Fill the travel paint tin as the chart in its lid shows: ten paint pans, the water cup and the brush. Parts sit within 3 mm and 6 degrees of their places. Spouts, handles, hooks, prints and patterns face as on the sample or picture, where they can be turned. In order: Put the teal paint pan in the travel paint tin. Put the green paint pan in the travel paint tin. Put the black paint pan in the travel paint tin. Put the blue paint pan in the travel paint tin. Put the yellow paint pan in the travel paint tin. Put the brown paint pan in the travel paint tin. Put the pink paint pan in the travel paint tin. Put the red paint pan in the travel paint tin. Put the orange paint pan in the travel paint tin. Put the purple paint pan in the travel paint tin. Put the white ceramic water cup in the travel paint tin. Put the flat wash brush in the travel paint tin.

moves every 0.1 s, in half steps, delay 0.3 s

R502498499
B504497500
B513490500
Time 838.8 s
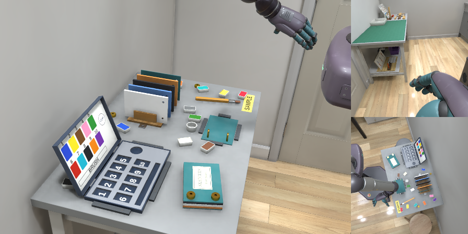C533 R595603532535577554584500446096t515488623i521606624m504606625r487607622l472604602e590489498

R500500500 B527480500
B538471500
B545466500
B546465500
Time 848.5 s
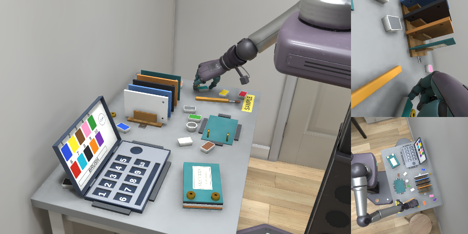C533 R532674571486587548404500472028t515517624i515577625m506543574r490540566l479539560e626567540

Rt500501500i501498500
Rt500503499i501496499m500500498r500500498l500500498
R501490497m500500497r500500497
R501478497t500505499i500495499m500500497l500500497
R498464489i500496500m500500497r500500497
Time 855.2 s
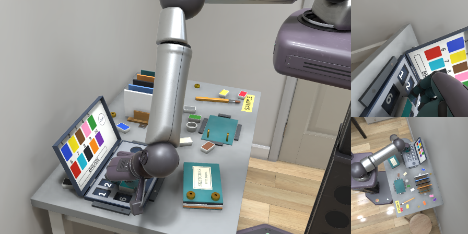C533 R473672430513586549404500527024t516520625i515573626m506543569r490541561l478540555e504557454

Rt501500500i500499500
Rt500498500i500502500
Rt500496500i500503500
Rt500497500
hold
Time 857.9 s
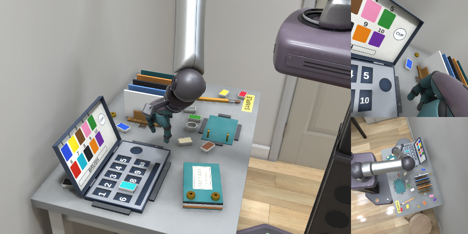C533 R493656468507600506438500579028t515517625i515577626m506543574r490540566l479539559e511538501

R554502587489542528500e560512581
R554504587491542528500e562516577
R553506585491542528500e565524571
R554510587494544529500e566526568
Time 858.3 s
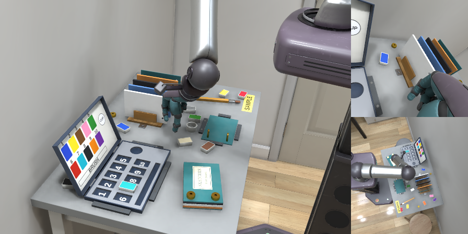C533 R501655481493600497459500591028t515517625i515577626m506543574r490540566l479539559e519538516

R555512584496544528500e568532564
R555514584497542530500
R554518582499542529500
R553522580501542530500
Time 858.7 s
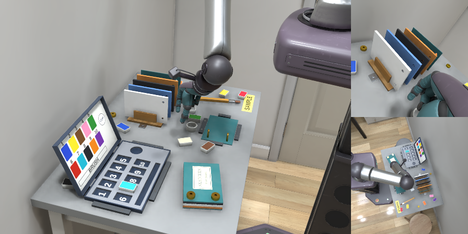C533 R509656495477597496481500598028t515517625i515577626m506543574r490540566l479539559e530541527

R548530574502538527500
R541534562504532523500
R530540547503524517500
R519540528502516511500
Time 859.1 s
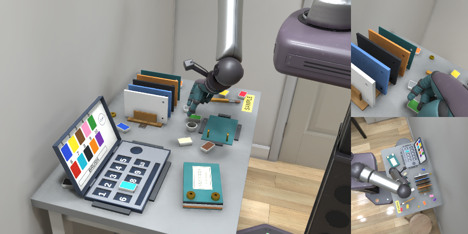C533 R516659509461592502505500600028t515517625i515577626m506543574r490540566l479539559e541546536

R511536514
R506522506501504502500
hold
hold
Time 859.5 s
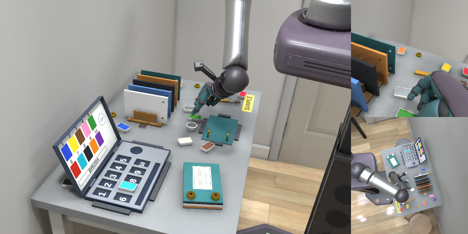C533 R521665518452587510520500598028t515517625i515577626m506543574r490540566l479539559e547554540

hold
hold
hold
R501500497
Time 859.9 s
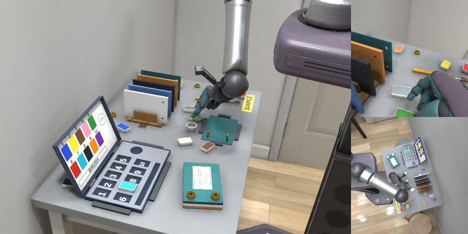C533 R522668519452587511522500598028t515517625i515577626m506543574r490540566l479539559e547557540

hold
hold
R501500497
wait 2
R502512499t500504499i500495499
R502524499t501514498i501485498m500500499r500500499l500500499
R502534499t500505499i500494499m500500501r500500501l501500500
R502534499t501515497i502486497m500500498r500500498l500500498
R502524499498500501500t499495501i499505501m500500501r500500501l500500501
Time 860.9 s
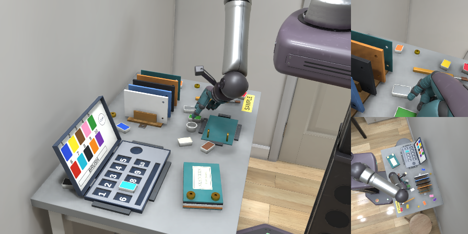C533 R522668518452587511522500598027t515518624i515576626m506543574r490540566l479539559e547557539

R503512501i499506501
Rt499491502i498510502
hold
R502500499t500499500i500501500
